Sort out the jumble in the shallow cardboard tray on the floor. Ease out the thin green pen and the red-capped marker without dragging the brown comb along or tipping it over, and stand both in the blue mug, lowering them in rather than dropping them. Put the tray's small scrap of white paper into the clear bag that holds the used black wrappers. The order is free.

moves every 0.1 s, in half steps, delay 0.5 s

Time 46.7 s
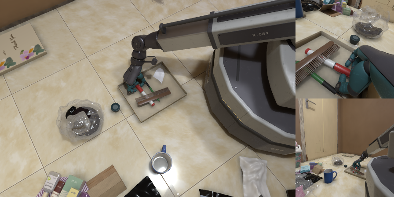C567 R495734365529593477425507434009t518527605i518566605m507536585r492531578l483532570e520675392

Rt500502499i500499500
Rt500506498i500496498m500499500r500500497l500500499
Rt500511496i501492495m500498496r500499496l501499497
Rt501512495i502489493r500499496l501499496
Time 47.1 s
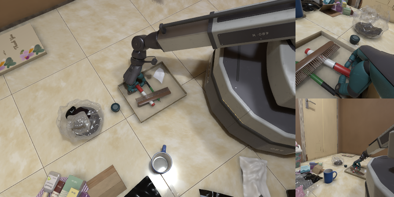C567 R495735365529593477425507434008t517525604i519560604m507536585r492531578l483532570e520675392

Rm500498496r500499496l501499496
R502494501506502505500t500509496m500499496r500499496l501499496
R502478501518502516500m500499496r500499496l501499496
R501464498526500522500t499505496i502490494m500499496r500499496l501500496
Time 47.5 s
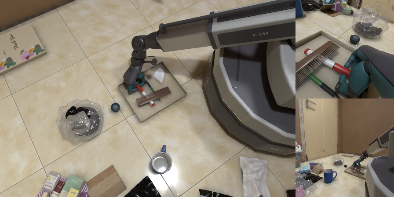C567 R495735365529593477425507434004t518528604i519559604m507535584r492531577l483532569e520675392

R502460497529500525500t499501497i502493496m500499496r500499496l501500497
R501462498528500526500t498499497i501493496m500499496r500499496l500500497
R499464502528500526500t499500498i502492495m500499496r500499496
R490470513524500521500t499503498i501491495m500500496r500499496l500500498
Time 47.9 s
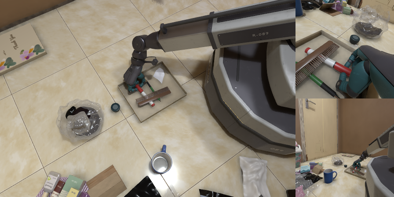C567 R495734365526594480425507434001t518531605i519560604m507533579r492530573l484530564e521674391

R480478523518500516500t500502499i501494497r500500496
R471486531511500511500m500501497l500501499
R466490537508500509500r500500497
R465492539508500506500m500500499r500500497
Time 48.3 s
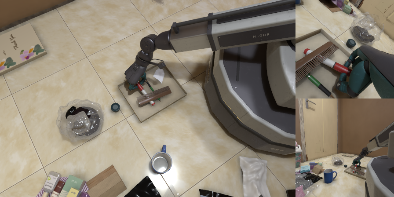C567 R494726365508600500424506436002t517529604i519560604m507532574r492529569l484530559e530664383

R466494537506500505500
R475484529508500509500
R485460516518500516500
R498438503526500522500
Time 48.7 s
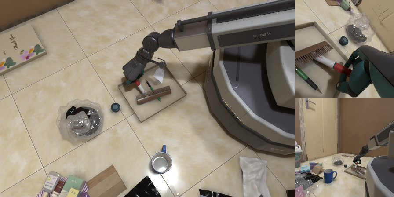C567 R489721371497599512423506436002t518529604i519559604m507533570r492528565l483531557e533659381

R509426492529500525500r499501499
R511440489523500520500t500504498i502492496
R506468492511500511500t500505497i502491495
Rt500506496i502490494
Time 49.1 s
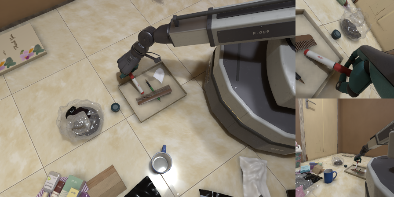C567 R483718378491598519423505437002t518529604i519559604m507533570r492528564l483531556e528657385

Rt499501498i501493496r500500498
Rt499500498
Ri500494496
R501498493i500494497
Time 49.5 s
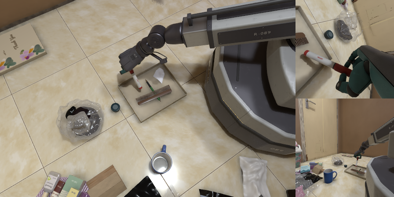C567 R484705378478591534422505437002t518529604i519559604m507533570r492529564l483531556e537647377

R508486461502492501500
R516470427505482504500
R520464409506476505500
R521464405506476505500t500504498i501493496
